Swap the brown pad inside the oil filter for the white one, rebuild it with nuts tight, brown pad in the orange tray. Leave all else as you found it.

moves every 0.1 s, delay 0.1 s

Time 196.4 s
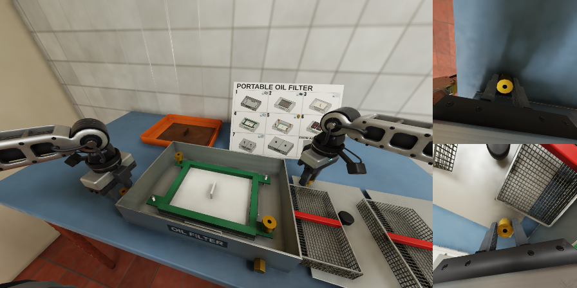C535 R573594325500600500410500456030e606531261 L431597314499600499528501596028e376534267 E519536

R500498500500500500490 L500498500
R500490500500500500490 L500490500
R500480500 L500480500
R500470500 L500468500
R500464500 L500460500
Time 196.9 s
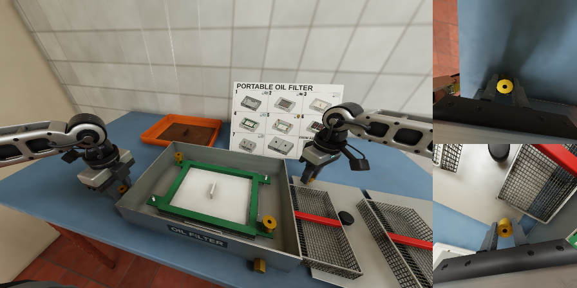C535 R573592325500600500410500456028e606529261 L431594313499600499528501596028e376534267 E519536

R500462500 L500457500
R500465500 L500459500
R500479500 L500475500
R500493500 L500492500
hold
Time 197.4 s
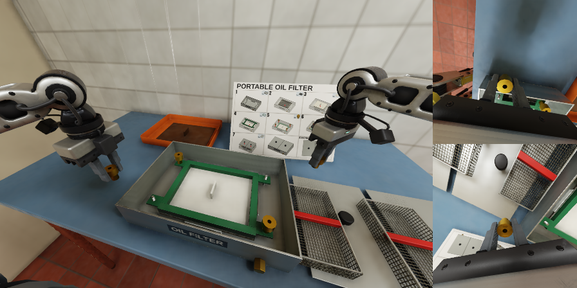C535 R573573325500600500410500456028e606521260 L430573314499600500529501596028e377533268 E519536

hold
hold
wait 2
L500501500
hold
hold
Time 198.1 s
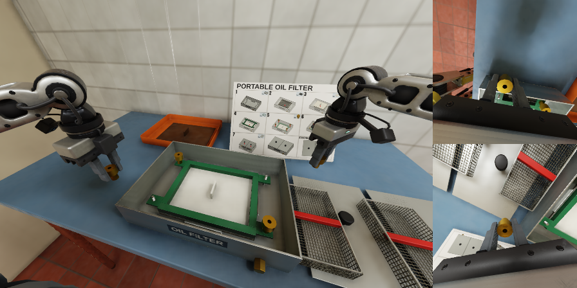C535 R573573325500600500410500456028e605521260 L430573314499600499528501596028e377533268 E519536

hold
L500499500
R498499500500496500500 L501498500500496500500
R491499500500479500500 L507498498500479500500
R484500501500461500500 L512499497500461500500
R480500501500453500500e492499507 L515500496500452500500
R479500501500452500500e492497506 L515500496501450500500
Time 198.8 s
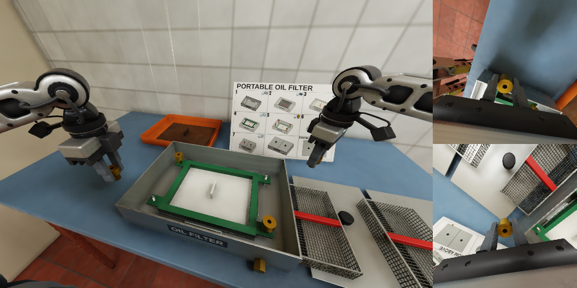C535 R570573325500600500422500437028e604522262 L433573313499600499507501600028e377533270 E519536

R480499501500452500500e492500507 L515500496501451500500
R480499500500452501500 L515500496500451499500
R480500500500452501500 L515500496500450499500
R479500501500452500500 L515499496500450500500
R479499501500452500500 L516500496500450500500
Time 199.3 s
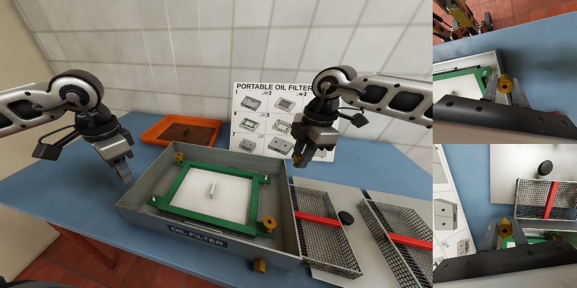C535 R558573325499600500512500401028e599522266 L442573311500600500418501557028e380533276 E519536

R480500500500452500500 L515500496500450500500
R481500500500452500500 L515500495500450500500
R480500501500452500500 L515500495500450500500
R479500501500452500500 L515499496500450500500
R480500501500452500500 L514500497500450500500
